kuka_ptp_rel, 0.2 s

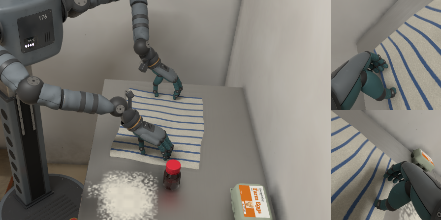R joints 72 -3 -97 53 -124 35 -146, 547 140 22, 8 7 -99, 77 63 11, 60, tips 16 7 125, 21 82 125, 4 82 125, -12 82 122, -27 84 109. L joints 38 93 -78 123 22 -56 103, 337 404 15, 1 0 -100, -77 -64 -1, 55, tips 16 -11 124, 21 -82 125, 4 -81 125, -12 -83 122, -27 -84 109. Torso joints 791. Camera 1247 -625 1010, -52 59 -61, 71 70 8

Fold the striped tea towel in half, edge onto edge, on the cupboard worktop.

R: PTP_REL {A1 0.55, A2 -1.51, A3 0.96, A4 -2.50, A5 3.66, A6 2.36, A7 -3.80}
R: GRIP(57.5)
R: SET_thumb({thumb_x -1.2, thumb_y 5.1, thumb_z 0.0})
L: PTP_REL {A1 -0.14, A2 -0.17, A3 -0.16, A4 -0.14, A5 -0.36, A6 0.06, A7 0.30}
L: GRIP(54.6)
L: SET_thumb({thumb_x -1.5, thumb_y -1.0, thumb_z -0.1})
SET_torso({t1 1.7})
